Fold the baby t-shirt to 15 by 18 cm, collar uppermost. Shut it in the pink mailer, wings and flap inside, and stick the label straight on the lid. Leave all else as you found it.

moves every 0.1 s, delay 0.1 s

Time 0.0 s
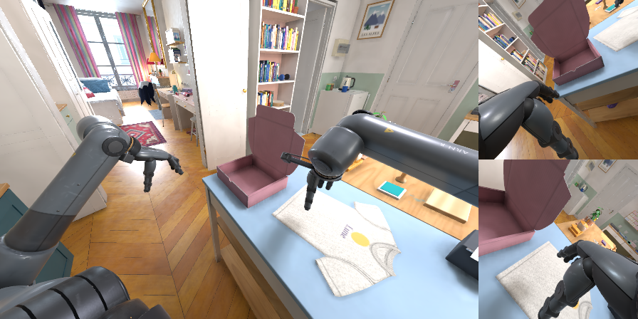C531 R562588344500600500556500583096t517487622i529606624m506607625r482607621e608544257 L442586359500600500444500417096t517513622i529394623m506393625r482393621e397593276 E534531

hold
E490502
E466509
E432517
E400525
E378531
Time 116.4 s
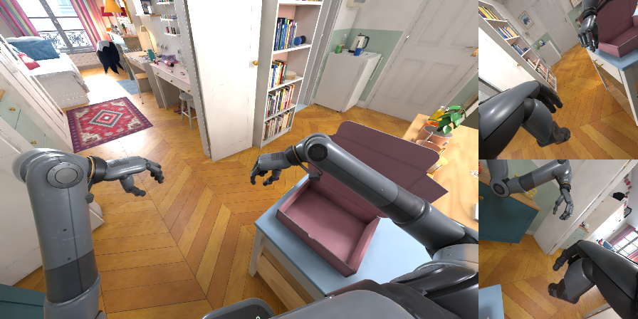C543 R524615342476597503404476512014t517526623i525567625m506544575r487540567e615591279 L436602328509599512440515421042t517482624i526424624m506424625r485424621e425622242 E486543

B500500417
B500500416
B500500415
B500500414
B500500415
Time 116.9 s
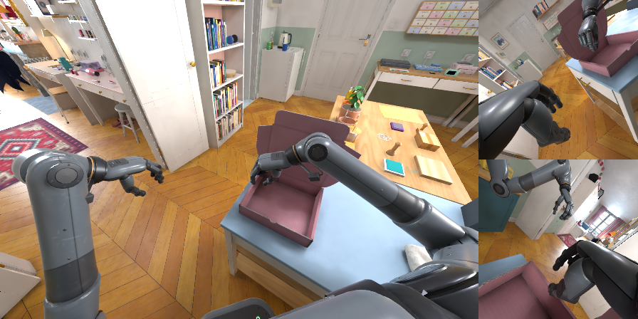C543 R524615342476597503404476512014t517526623i525567625m506544575r487540567e615591279 L436602328509599512440515421042t517482624i526424624m506424625r485424621e425622242 E486543

B500500416
B500500418
B500500420
B500500423
B500500426
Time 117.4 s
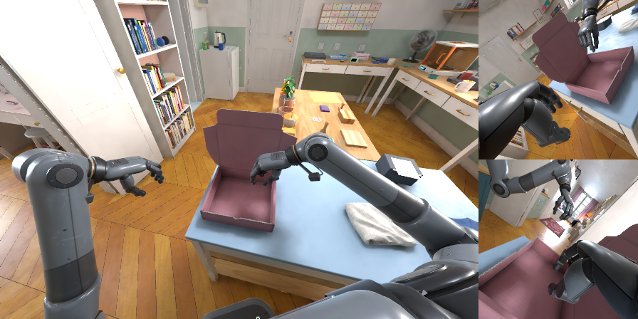C543 R524615342476597503404475512014t517526623i525567625m506544575r487540567e615591279 L436602328509599512440515421042t517482624i526424624m506424625r485424621e425622242 E486543

B500500430
B500500435
B500500440
B500500446
L499500499 B500500451
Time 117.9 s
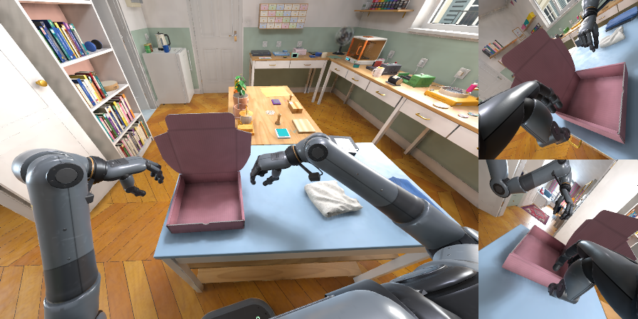C543 R524615342476597503404475512014t517526623i525567625m506544575r487540567e616591278 L436602328509599512440515421042t517482624i526424624m506424625r485424621e425622243 E486543

B500500457
B500500462
R499500500 B500500469
L499500500 B500500476
B500500483
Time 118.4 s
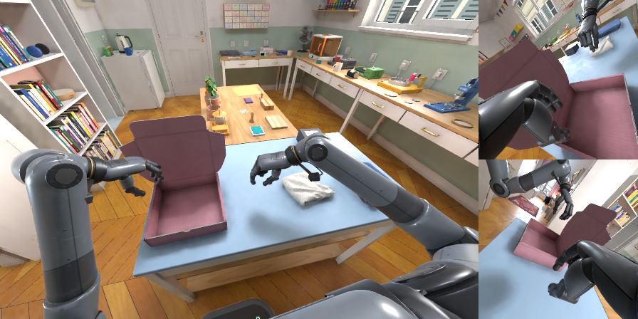C543 R524615342476597503404475512014t517526623i525567625m506544575r487540567e616591276 L436602328509599512440515421042t517482624i526424624m506424625r485424621e425622244 E486543

R499500500 B500500490
L499500499
hold
hold
hold
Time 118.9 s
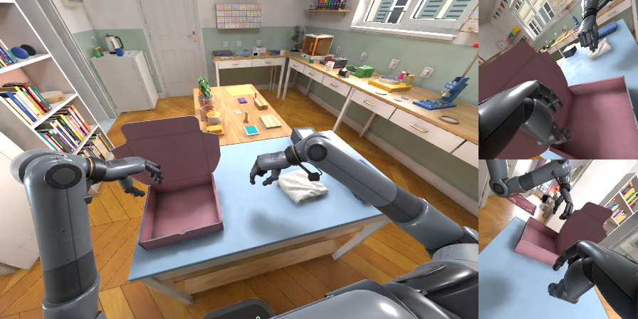C543 R524615342476597503404475512014t517526623i525567625m506544575r487540567e617591276 L436602328509599512441515421042t517482624i526424624m506424625r485424621e425622244 E486543

hold
R503501503500499498500t500497500i500502500 L507500498t500495500i500503500m500503500r500504500e494499495
R505502505500498497500 L513499496501501500500i500504500m500505500r500505500e490499491
R506503507500497496500 L517499495501502499500i500504500e495501492
R507504508501496495500 L519500495t500496499i500502500m500501500
R509504509501496494500 L522500495500501499500t501489498i500505499m500502499
